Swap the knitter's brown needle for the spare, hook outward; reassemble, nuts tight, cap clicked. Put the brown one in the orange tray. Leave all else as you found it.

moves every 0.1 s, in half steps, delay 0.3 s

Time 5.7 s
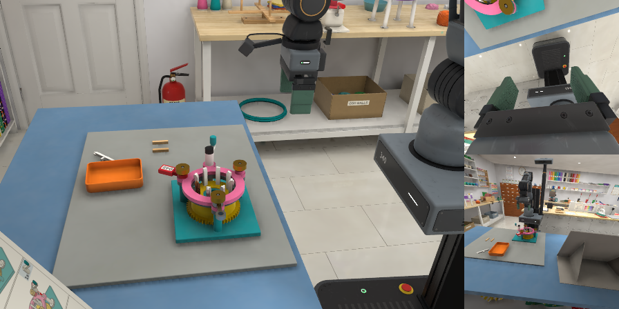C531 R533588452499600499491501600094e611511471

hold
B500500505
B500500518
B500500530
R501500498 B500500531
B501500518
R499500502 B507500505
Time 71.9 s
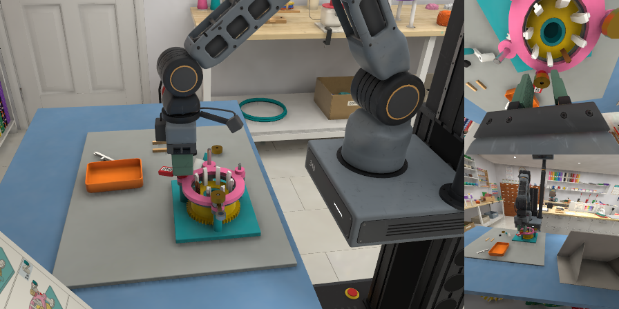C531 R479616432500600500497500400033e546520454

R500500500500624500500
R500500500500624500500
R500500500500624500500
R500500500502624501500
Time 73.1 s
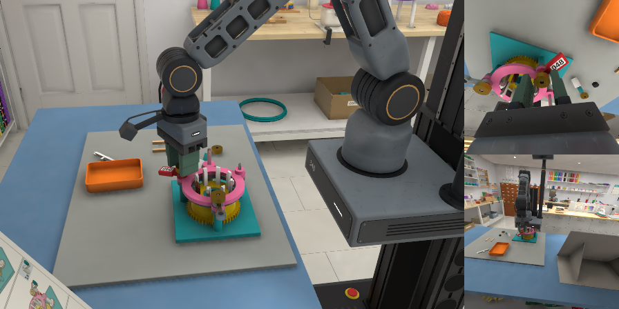C531 R479616432500600500457500590033e546520454

R500500500502624501500
R499500502502624501500
R500500500500626500500
R500500500499626502500
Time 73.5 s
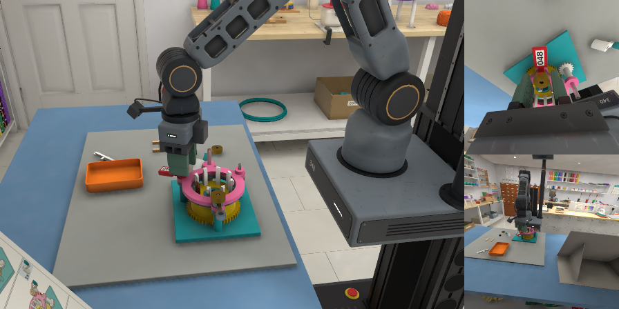C531 R479616432500600500544500590033e546520454

R500500500500624500500
R500500500500616500467
R500500500500574500500
R500500500500530500500
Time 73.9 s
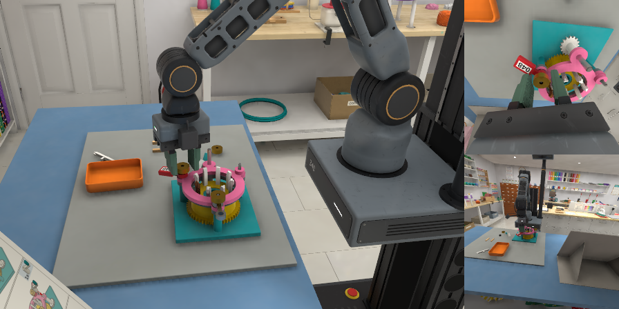C531 R479616432500600500598500521033e546520454

hold
hold
hold
R500500500500448500500
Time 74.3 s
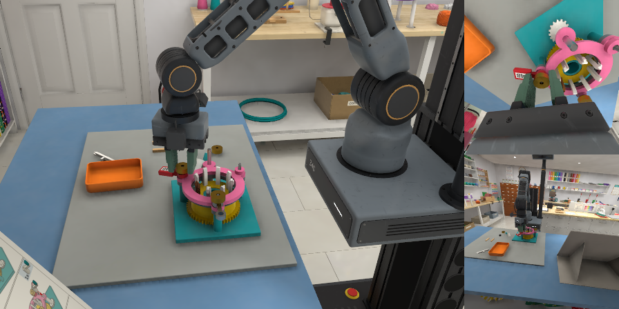C531 R478616432500600499599500487026e546520454

R500500500500400500500
R500500500500378500500
R500500500500376500500
R500500500500374500500
R502500501500374500500
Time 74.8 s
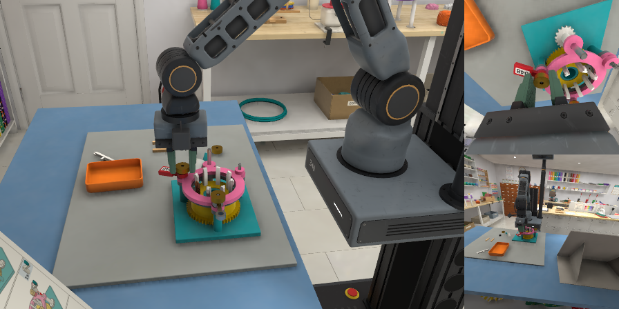C531 R478616432500600500595500532026e546520454

R502500501500374500500
R502500501501376498500
R502500501501376498500
R502500501500376500500
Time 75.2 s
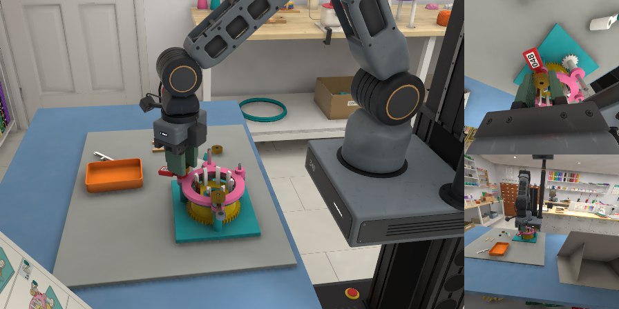C531 R478616432499600500533500594026e546520454

R502500501500374500500
R502500501501374498500
R502500501501376498500
R502500501501376498500
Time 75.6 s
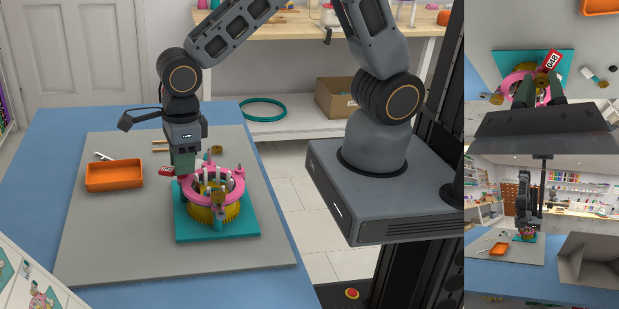C531 R478616432499600500457500590026e546520454

R502500501500374500500
R502500501501374498500
R500500500501376498500
R500500500501376498500
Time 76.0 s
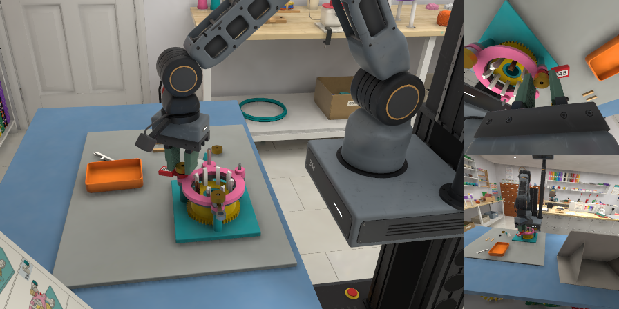C531 R478616432499600500401499511026e546520454

R500500500499376497500
R500500500499376497500
R500500500500376500500
R500500500500384500510
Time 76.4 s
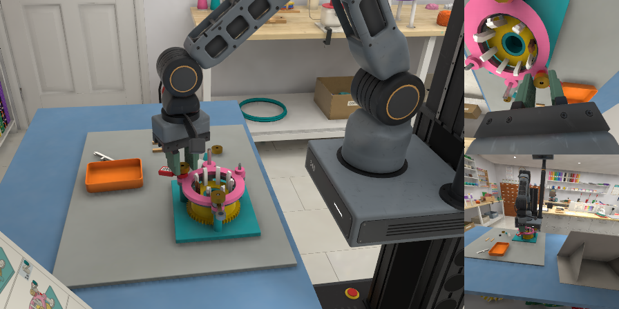C531 R478616432499600500429499429026e546520454

R500500500500424500507
R500500500500470500500
hold
hold
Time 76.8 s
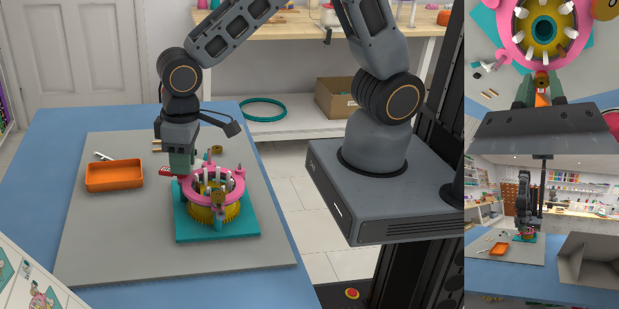C531 R478616432500600500505500400026e546520454

hold
R500500500500508500500
R500500500500550500500
R500500500500596500500
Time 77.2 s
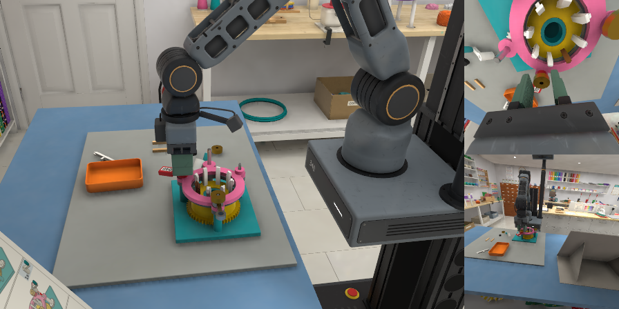C531 R478616432499600500511500401033e546520454

R500500500500620500500
R500500500500624500500
R500500500500624500500
R500500500500624500500
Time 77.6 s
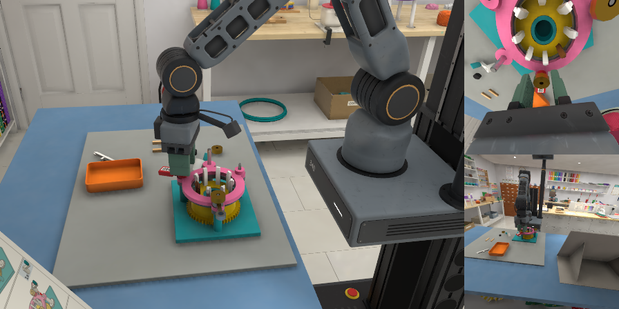C531 R478616432500600500466500406033e546520454

R500500500502624501500
R499500502502624501500
R500500500500624500500
R500500500500624500500
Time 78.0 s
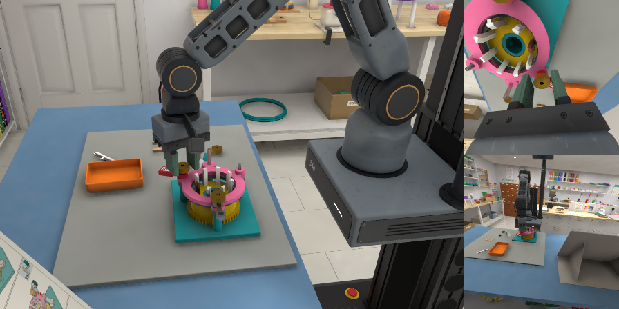C531 R478616432500600499405499468033e546520454

R500500500500626500500
R500500500500624500500
R500500500500624500500
R500500500500624500500
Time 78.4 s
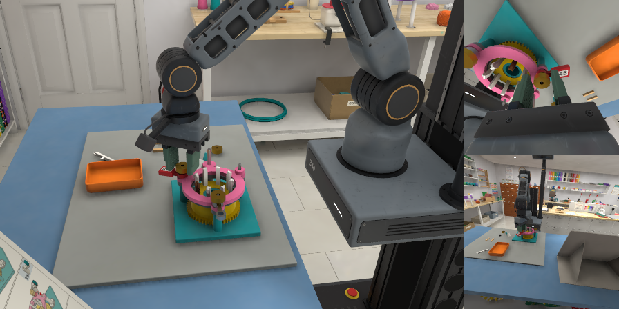C531 R478616432500600500416500554033e546520454

R500500500500624500500
R500500500502624501500
R500500500502624501500
R500500500500626500500
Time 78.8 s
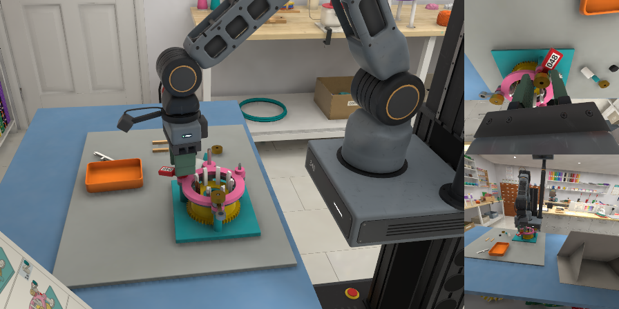C531 R478616432500600500479500598033e546520454

R500500500499626502500
R500500500500624500500
R500500500500624500500
R500500500500618500467
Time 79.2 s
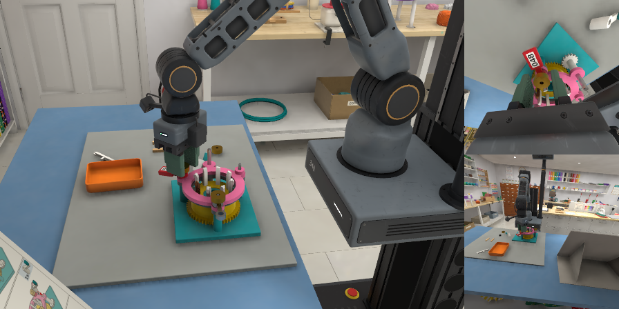C531 R478616432500600500572500570033e546520454

R500500500500576500500
hold
hold
hold
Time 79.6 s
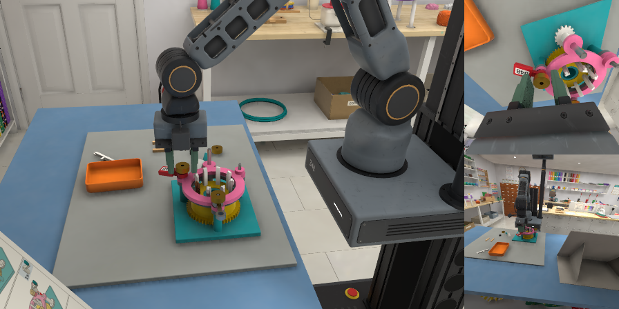C531 R478616432500600499600500493033e546520454

hold
R502500501500492500500
R502500501500450500500
R502500501500404500500
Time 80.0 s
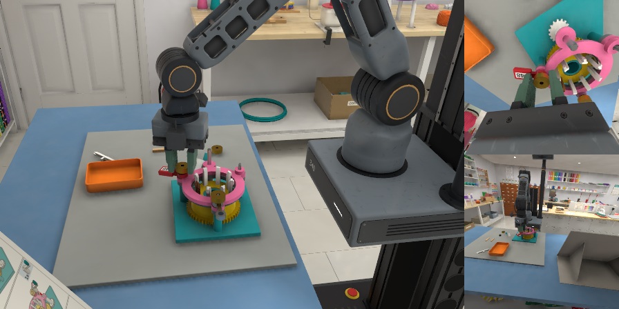C531 R478616432500600499599500488027e546520454

R502500501500380500500
R500500500500376500500
R500500500500376500500
R500500500500376500500
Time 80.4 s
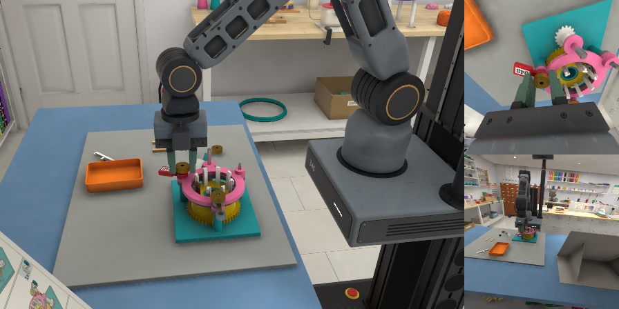C531 R478616432500600500598500522027e546520454

R500500500500374500500
R500500500500376500500
R500500500500376500500
R500500500499376497500
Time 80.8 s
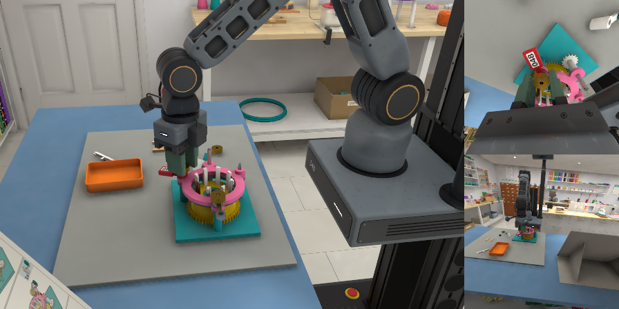C531 R478616432499600500533500594027e546520454

R500500500499374497500
R500500500500376500500
R500500500498376499500
R500500500498376499500
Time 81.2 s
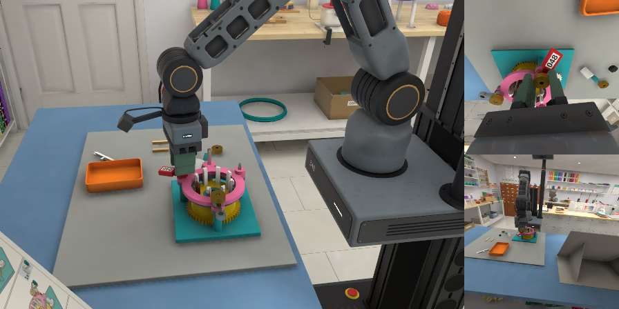C531 R478616432500600500447500585027e546520454

R500500500500374500500
R500500500500374500500
R500500500501376498500
R500500500501376498500
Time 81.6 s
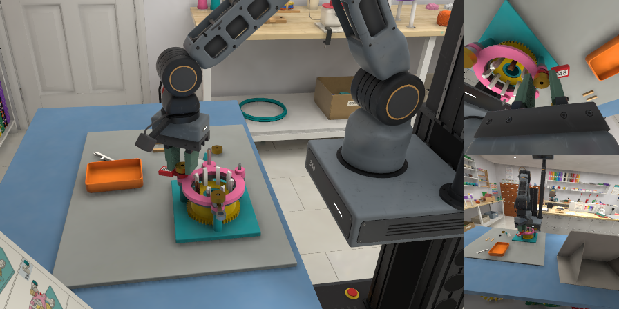C531 R478616432499600500401499512027e546520454

R502500501500374500500
R502500501501374498500
R502500501501376498500
R500498500498384499500
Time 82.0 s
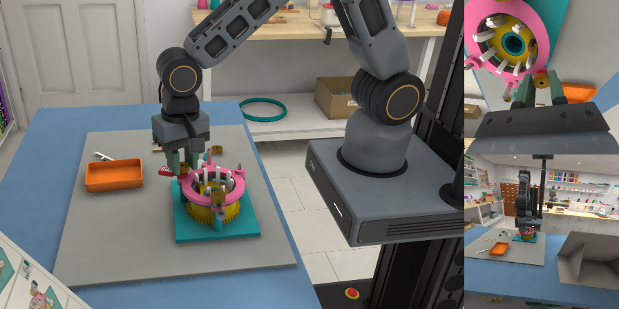C531 R478616432499600500429499430027e546520454

R500496500498426499500
R500494500500470500500
hold
hold
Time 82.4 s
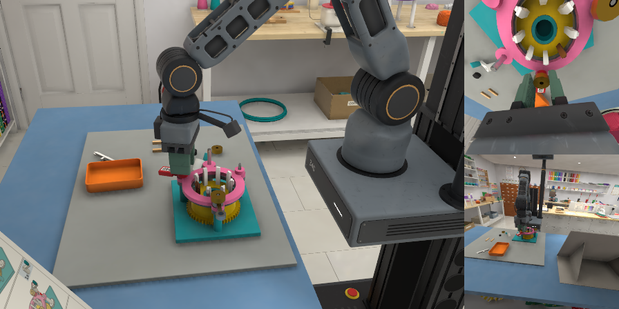C531 R478616432500600499506499400027e546520454

R500500500
hold
R500498500
R500486500
R499476504500506500500
R498472518500528500500
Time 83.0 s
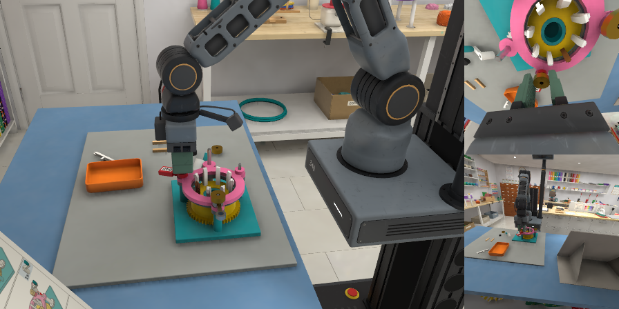C531 R478615432500600500511500401027e546520454

R495478534500552500500
R491494550500574500500
R491514558500588500500
R490530560501592498500
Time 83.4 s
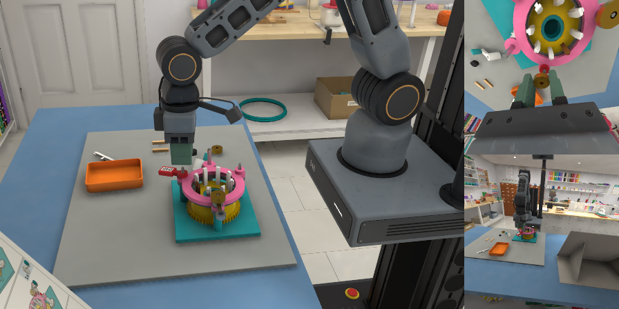C531 R478610435499600499492499400027e548518456

R491534558500592500500
R491536558502592501500
R491538558502592501500
R490538560500590500500
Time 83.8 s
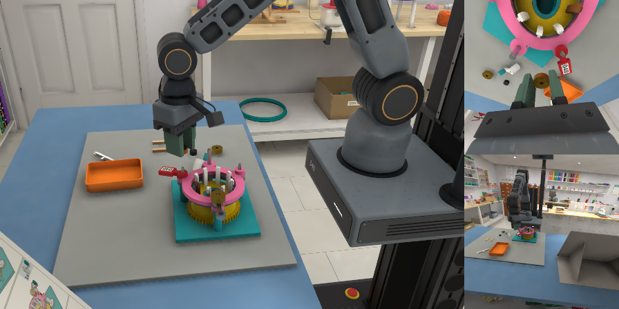C531 R476614446500600499440499420027e547519459

R491538558500590500500
R491538558502592501500
R491540558502590501500
R489540557500588500500
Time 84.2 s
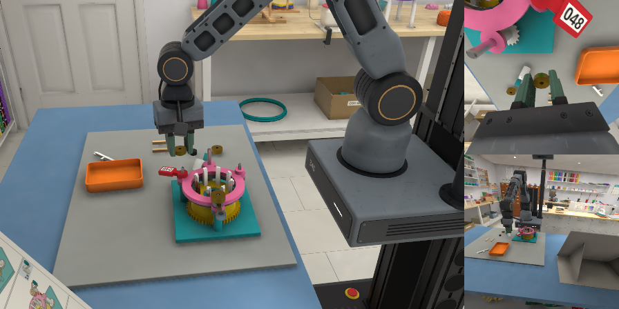C531 R474622458500600499403499474027e542521463

R490538554500584500500
R494534542500568500500
R496528530500548500500
R497522516502526501500
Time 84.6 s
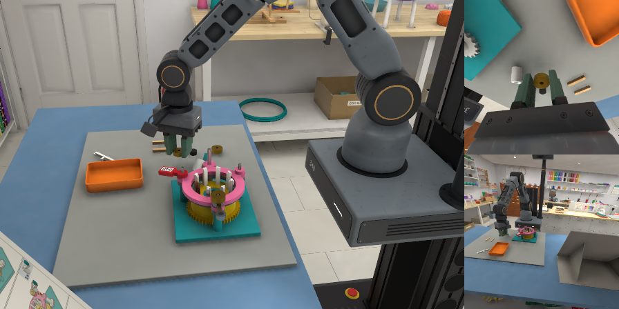C531 R471631472500600499411500545027e535526469

R498516506502510501510
R500508500500500500508
hold
hold
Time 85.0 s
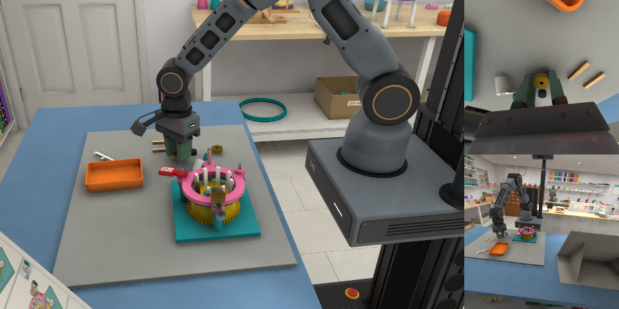C531 R471637476499600500423500564027e532529471

hold
hold
hold
hold
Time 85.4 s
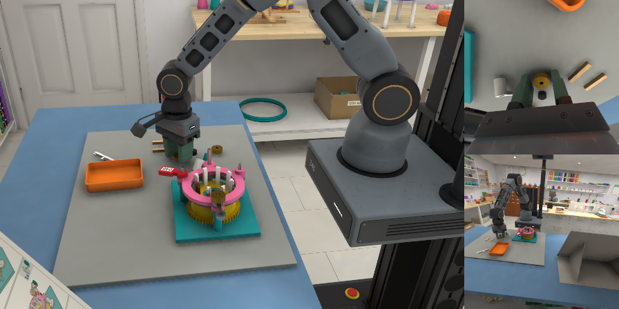C531 R471637476500600500423500564035e532529471

R500490500
R501476498500502500503
R503444492500510500500
R505418485500522500500
R512410470500542500500
R517418455501562498500
R521436444501578498500
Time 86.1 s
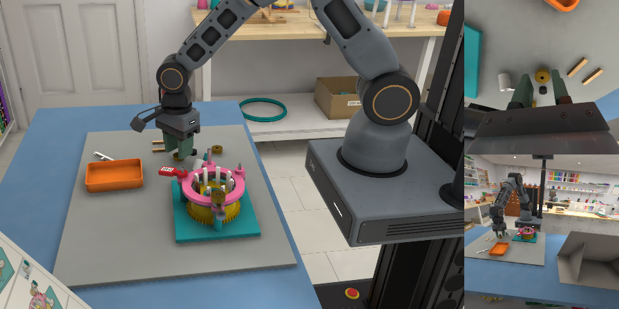C531 R471629475499600500426500567038e538524470

R523452440500584500500
R525468439500588500500
R525476434500592500500
R525484434500592500500
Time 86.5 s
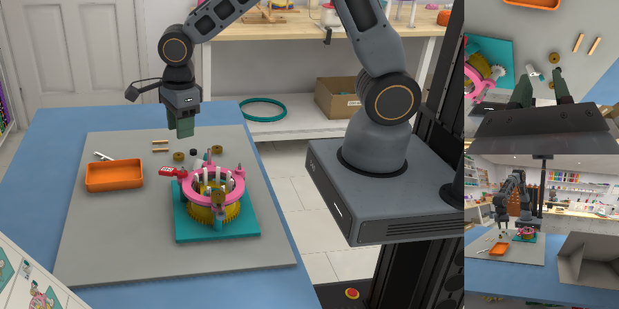C531 R474614467500600500457500590038e546519467

R525488434500592500500
R525494434500594500500
R525496434500594500500
R525498434500594500500
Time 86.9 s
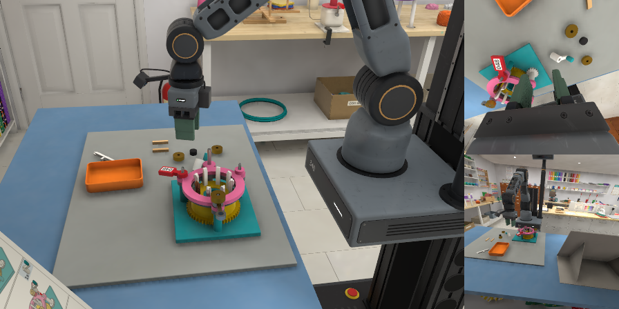C531 R480608452499600500528500596038e553515462

R526498435498594499500
R525500433498594499500
R525502434500592500500
R525502434500592500500
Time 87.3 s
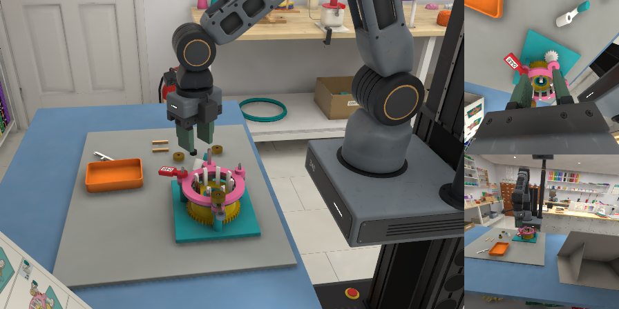C531 R486608438500600500582500557038e556515458

R525502434499594502500
R525504434499594502500
R524508436500590500500
R521514446500576500500
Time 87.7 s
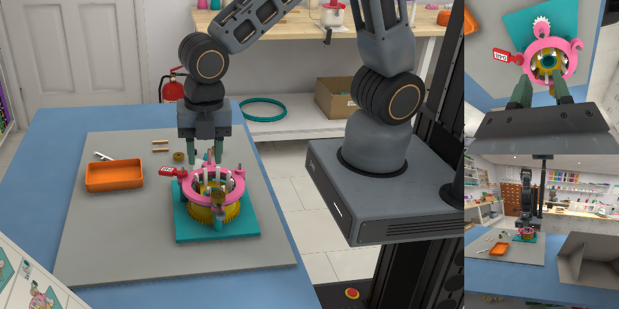C531 R491608424500600500600500494038e557515454

R517516457500560500500
R510514476498534499500
R503512492498512499500
hold
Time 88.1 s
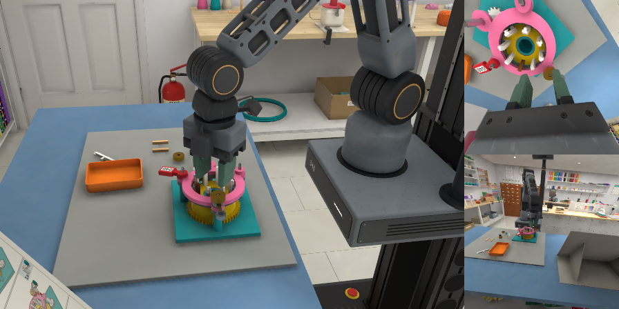C531 R496610411500600500579500439038e557516449

hold
hold
R500508500
R500516500
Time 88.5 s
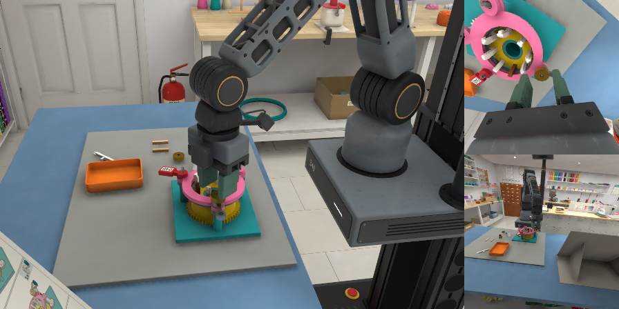C531 R497612410500600500573500431038e556516449

R502520501
R502518501502500501500
hold
R500504500
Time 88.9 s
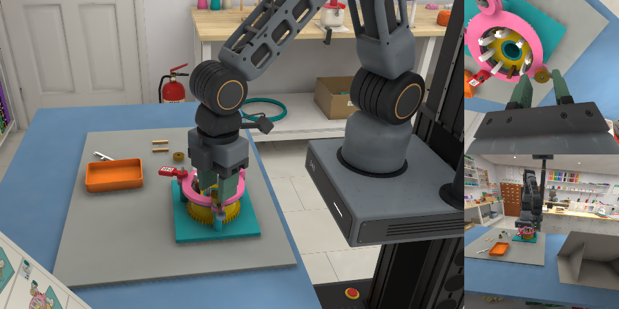C531 R497614410500600499573500431038e555517448

hold
R500500500500500500462
hold
hold
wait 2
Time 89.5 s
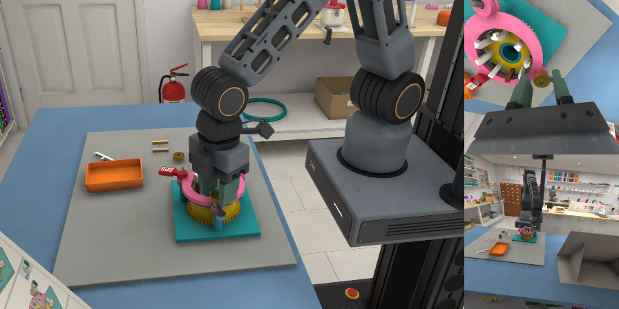C531 R497616410500600500573500431038e554517447

hold
hold
hold
R500500500500450500500
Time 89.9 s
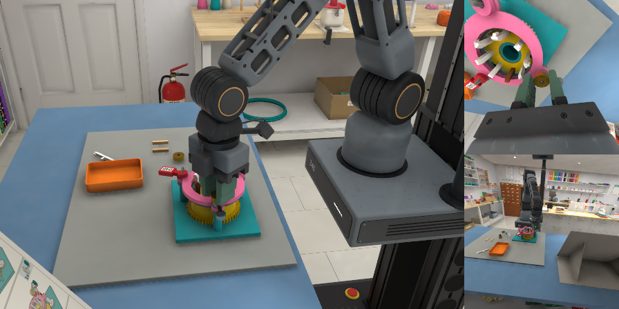C531 R497616409500600500573500431027e554517447

R500500500498400499500
R500500500498378499500
R500500500501376498500
R500500500501376498500
R500500500501376498500
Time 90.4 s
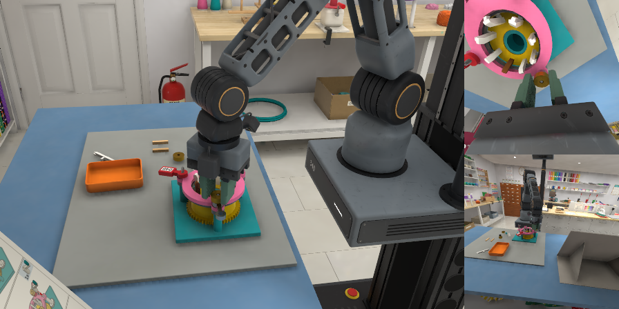C531 R497616409499600500598501480027e555517448

R500500500501376498500
R500500500501374498500
R500500500501374498500
R500500500501376498500
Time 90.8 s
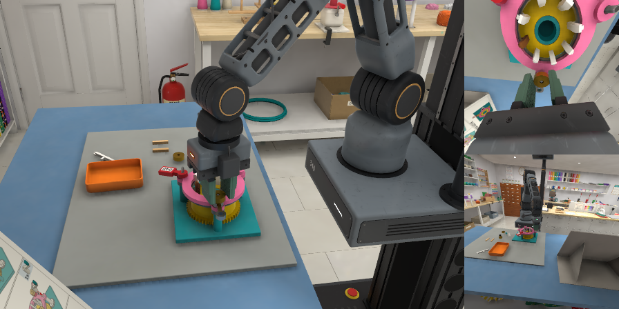C531 R497616409499600500583501555027e555517448

R500500500501376498500
R500500500503376499500
R500500500502374501500
R500500500500374500500
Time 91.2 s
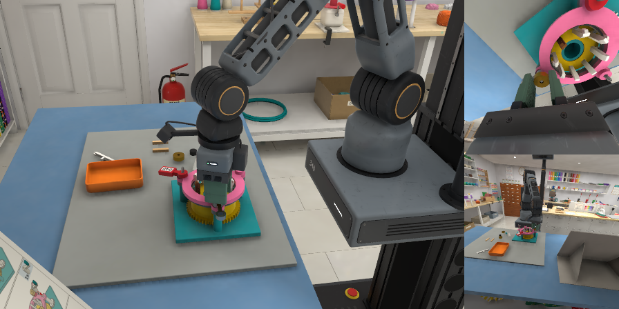C531 R497616409500600499497501600027e555517448

R500500500500376500500
R500500500500376500500
R500500500500374500500
R500500500500374500500
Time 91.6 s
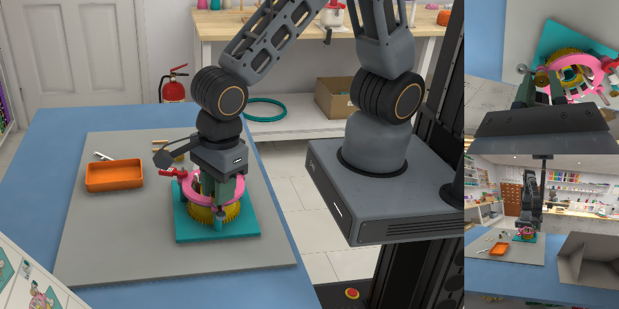C531 R497616409500600499427500568027e555517448

R500500500500376500500
R500500500500376500500
R500500500501376498500
R500500500501376498500
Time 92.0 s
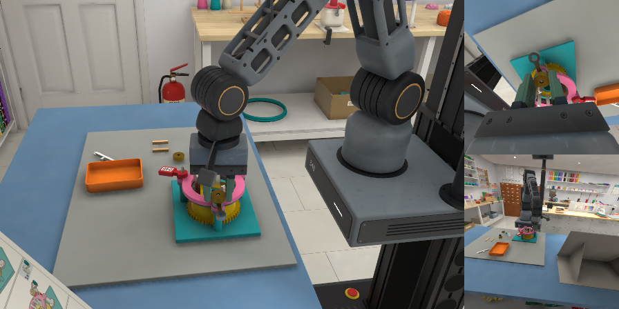C531 R497616409499600499401499485027e555517448

R500500500500376500500
R500500500500374500500
R500500500500374500500
R500500500500384500510
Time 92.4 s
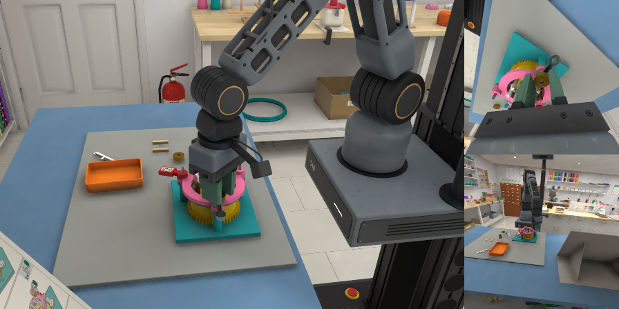C531 R497616409500600499460499409027e555517448

R500500500500426500507
R500500500502470501500
hold
hold
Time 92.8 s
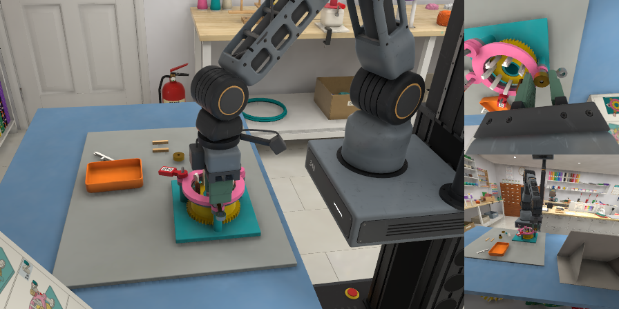C531 R497616409499600499534500406027e555517448

hold
R500500500500510500500
R500500500500550500500
R500500500500594500500
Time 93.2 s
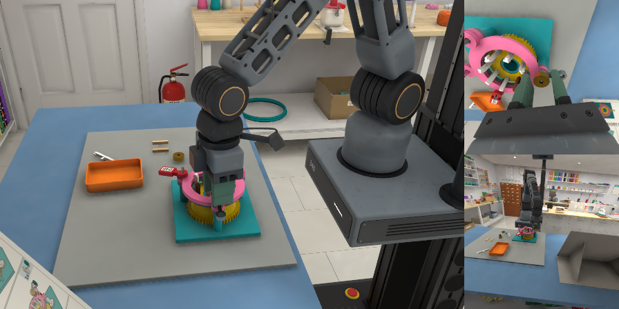C531 R497616409499600500536500407034e555517448

R499500502500618500500
R500500500499624502500
R500500500499626502500
R500500500500626500500
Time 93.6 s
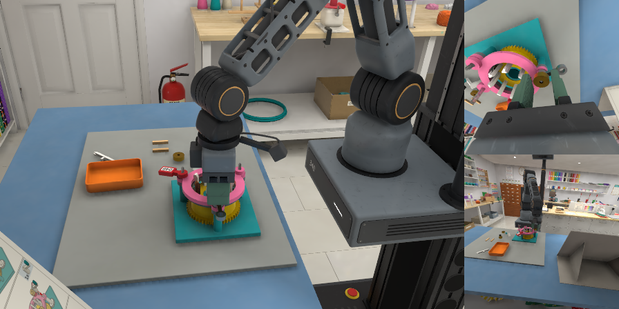C531 R497616409500600500481500402034e554517448

R500500500500624500500
R500500500500624500500
R502500501499624502500
R500500500499626502500
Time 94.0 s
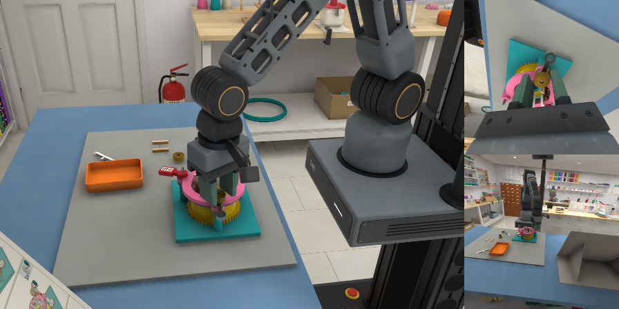C531 R497616409500600500417500445034e555517448

R500500500500626500500
R500500500500624500500
R500500500500624500500
R500500500500624500500
